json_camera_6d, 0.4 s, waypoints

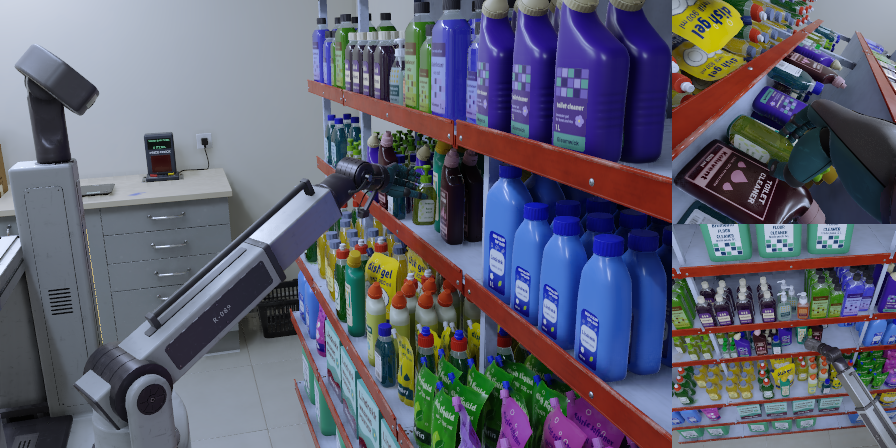R 209 -75 1681, 94 26 22, -16 -23 96, 32, tips 16 24 122, 22 71 123, 4 70 123, -12 66 120, -27 74 108. Base. Camera 832, -4 -96 -27
{"arm": {"position": [0.209, -0.075, 1.681], "rotation": [-0.295, 0.939, 0.177, -0.158, -0.231, 0.960], "gripper": 0.032, "thumb": [0.016, 0.024, 0.122], "index": [0.022, 0.071, 0.123], "middle": [0.004, 0.070, 0.123], "ring": [-0.012, 0.066, 0.120], "little": [-0.027, 0.074, 0.108]}, "base": [0.000, 0.000, 0.000]}

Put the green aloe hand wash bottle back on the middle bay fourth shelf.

{"arm": {"position": [0.219, -0.061, 1.680], "rotation": [-0.296, 0.943, 0.155, -0.142, -0.204, 0.969], "gripper": 0.017, "thumb": [0.015, 0.041, 0.118], "index": [0.021, 0.061, 0.121], "middle": [0.004, 0.062, 0.120], "ring": [-0.013, 0.066, 0.120], "little": [-0.027, 0.074, 0.108]}, "base": [0.000, 0.000, 0.000]}
